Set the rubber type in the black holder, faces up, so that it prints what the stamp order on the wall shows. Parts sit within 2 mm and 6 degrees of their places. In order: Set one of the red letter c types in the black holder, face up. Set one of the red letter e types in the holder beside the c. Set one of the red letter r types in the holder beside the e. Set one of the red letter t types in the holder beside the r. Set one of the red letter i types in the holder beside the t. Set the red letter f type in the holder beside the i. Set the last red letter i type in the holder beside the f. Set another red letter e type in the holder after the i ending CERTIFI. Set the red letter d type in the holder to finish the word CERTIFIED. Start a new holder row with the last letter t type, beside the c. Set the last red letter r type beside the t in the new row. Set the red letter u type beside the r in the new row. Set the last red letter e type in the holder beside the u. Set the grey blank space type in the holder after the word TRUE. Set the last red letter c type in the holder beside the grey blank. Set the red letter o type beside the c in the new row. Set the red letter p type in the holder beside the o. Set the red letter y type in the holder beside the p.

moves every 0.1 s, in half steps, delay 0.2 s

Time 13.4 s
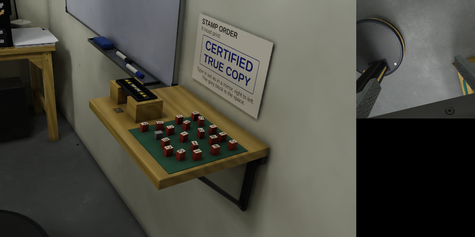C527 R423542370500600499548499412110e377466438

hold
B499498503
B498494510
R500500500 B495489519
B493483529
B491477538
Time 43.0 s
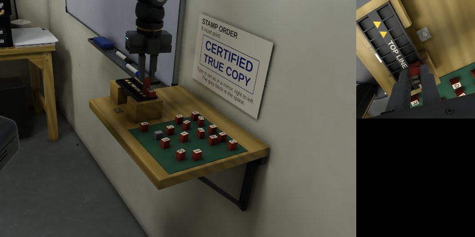C527 R486591483501600499593499536016e437480439

R497498501
hold
hold
hold
hold
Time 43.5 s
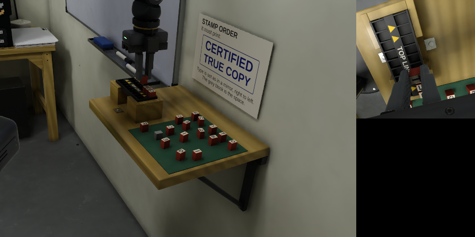C527 R484591486501600500585500553016e436480441

R501500498
R502500496
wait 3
R500510500
R500522500
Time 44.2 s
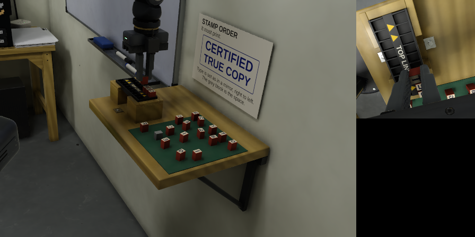C527 R484591486501600500585499553016e436480441

R498524499
R498520499
R499514497
R499510497
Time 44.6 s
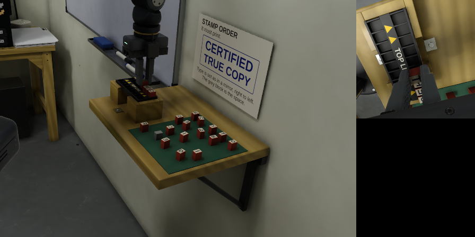C527 R484595486501600500585500553016e437482442

hold
hold
hold
R498500499500500500510
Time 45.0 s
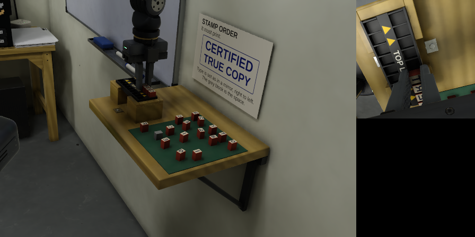C527 R484597486501600500585500553016e438483443

R498500499500500500507
hold
hold
R501490498
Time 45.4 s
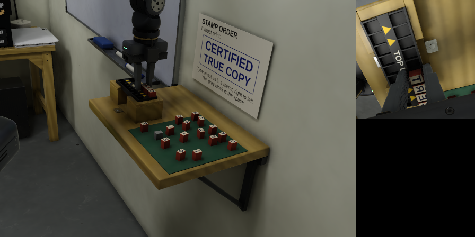C527 R484597486501600500585500553024e438483443

R501476498
R506464487
R519456467
R536464440
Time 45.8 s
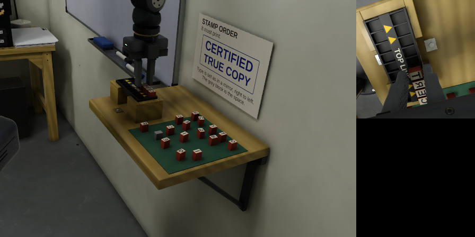C527 R484594486501600500585500553023e437482442

R551488411
R560512396
R562526396
R562532396500500500500
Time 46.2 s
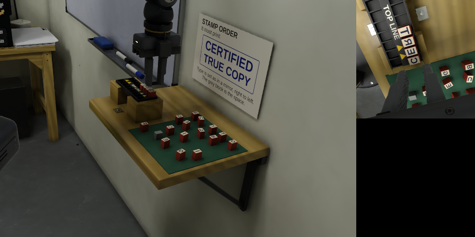C527 R494589470501600500585500553023e438478434

R560534397
R559532399
R556532405
R552528414
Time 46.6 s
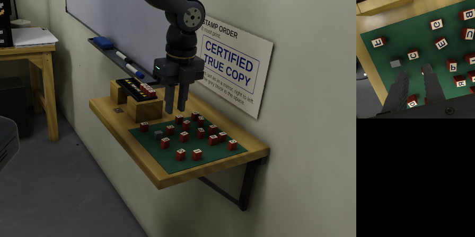C527 R507596448500600500585500553023e448481425

R541522429
R529516450
R517510468
R507504484
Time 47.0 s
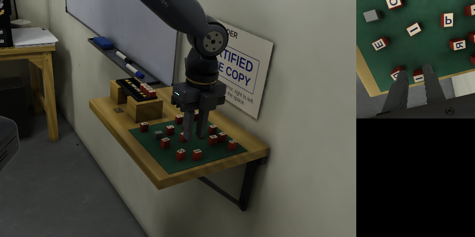C527 R518602430500600500585500553023e457486417

hold
hold
hold
hold
hold
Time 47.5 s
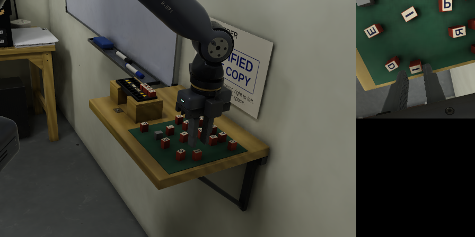C527 R520603427500600500585500553023e459488415

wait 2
R497516501500502500500
R497530501
R497532501
R497522501
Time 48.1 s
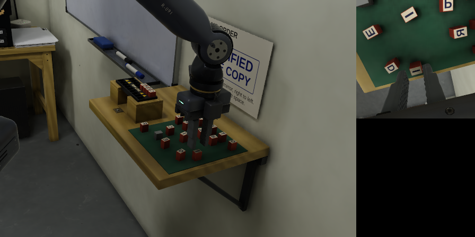C527 R520605427500600500585500552023e459488415

R498514499
R500506500500500500477
R500502500
hold
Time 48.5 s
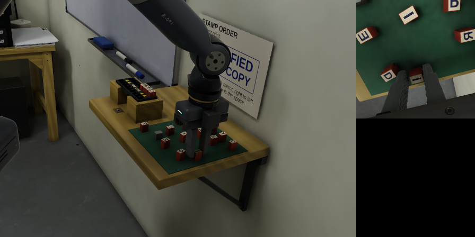C527 R520610427500600500585500552023e462491416

hold
R498496499
R498484499
R497468501
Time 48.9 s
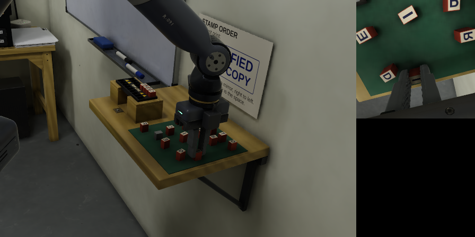C527 R520610427500600500585500552017e462491416

R493446510
R485428524
R470430548
R456440572
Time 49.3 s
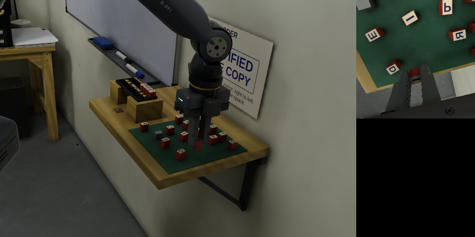C527 R519603428500600500585500552017e458487415

R447456588
R442470594
R442484594
R439492595
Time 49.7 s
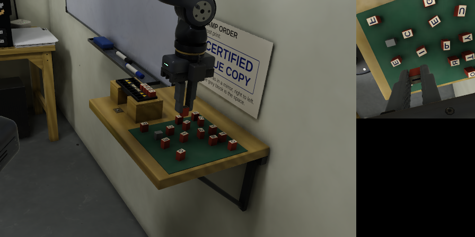C527 R509590445501600499585500552017e448480421

R441498596
R442502594
R443506593
R443508593
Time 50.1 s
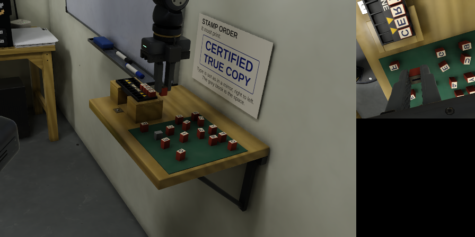C527 R496588466501600499585500552017e441478430

R451508579
R461506561
R475504541
R485502524
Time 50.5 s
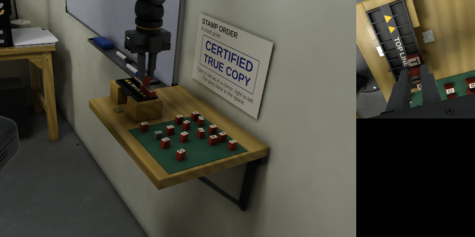C527 R485590485501600499585500552017e436479439

R493502510
hold
hold
hold
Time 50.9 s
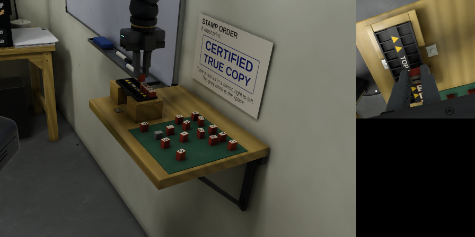C527 R482591490500600500585500552017e435480443

hold
hold
R500498496
hold
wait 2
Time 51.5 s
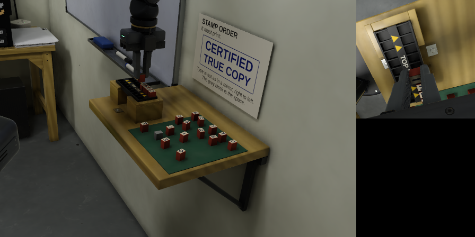C527 R482591489500600500585500552017e435480443

R500512500500498500500
R500524500500496500500
R500524500
R498518499
